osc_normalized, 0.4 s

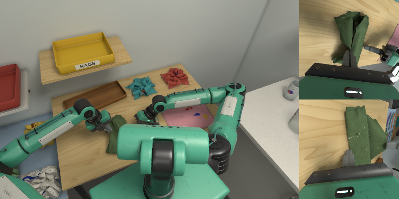R 463 -134 19, 11 66 -74, 11 74 67, 0. L 490 -6 90, -6 -35 -93, -15 -92 36, 2. Base. Camera -78 112 921, 57 -36 -74, -53 -85 1

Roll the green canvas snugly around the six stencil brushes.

[0.000, 0.000, 0.000, 0.000, 0.000, 0.000, 1.00, 0.019, 0.072, -0.045, 0.211, -0.022, 0.001, 1.00, 0.000, 0.000, 0.000]
